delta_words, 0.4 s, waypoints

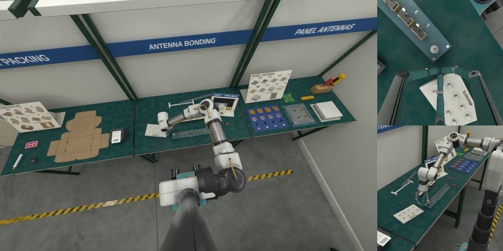R -192 1120 438, 0 100 0, -90 0 -45, 5, tips 0 -9 199, 8 4 199, -7 5 199. Base. Camera 1160, 0 91 41, 100 0 0

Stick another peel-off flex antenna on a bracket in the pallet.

R right 2 down 19 away 40 ccw 16 open 1t500500500i500500500m500500500 B500500500
